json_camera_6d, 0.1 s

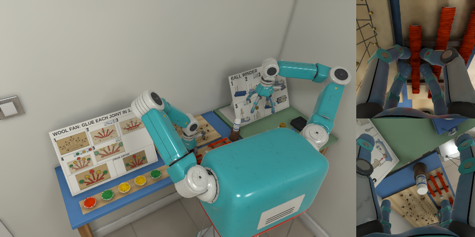R 414 -69 1344, -2 76 65, -70 45 -55, 126, tips 0 -73 123, 72 0 123, 0 72 123, -72 0 123. L 46 183 1345, -2 76 65, 97 18 -18, 21, tips 0 17 123, 18 0 124, 0 -18 124, -18 0 123. Base. Camera 1834, 2 -76 -65
{"right": {"position": [0.414, -0.069, 1.344], "rotation": [0.715, 0.463, -0.524, -0.699, 0.453, -0.554], "gripper": 0.126, "thumb": [0.000, -0.073, 0.123], "index": [0.072, 0.000, 0.123], "middle": [0.000, 0.072, 0.123], "ring": [-0.072, 0.000, 0.123]}, "left": {"position": [0.046, 0.183, 1.345], "rotation": [0.253, -0.624, 0.740, 0.967, 0.181, -0.178], "gripper": 0.021, "thumb": [0.000, 0.017, 0.123], "index": [0.018, 0.000, 0.124], "middle": [0.000, -0.018, 0.124], "ring": [-0.018, 0.000, 0.123]}, "base": [0.000, 0.000, 0.000]}

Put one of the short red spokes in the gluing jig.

{"right": {"position": [0.414, -0.069, 1.344], "rotation": [0.715, 0.463, -0.524, -0.699, 0.453, -0.554], "gripper": 0.126, "thumb": [0.000, -0.073, 0.123], "index": [0.072, 0.000, 0.123], "middle": [0.000, 0.072, 0.123], "ring": [-0.072, 0.000, 0.123]}, "left": {"position": [0.046, 0.183, 1.345], "rotation": [0.253, -0.624, 0.740, 0.967, 0.180, -0.178], "gripper": 0.006, "thumb": [0.000, 0.015, 0.122], "index": [0.015, 0.000, 0.122], "middle": [0.000, -0.014, 0.123], "ring": [-0.016, 0.000, 0.122]}, "base": [0.000, 0.000, 0.000]}
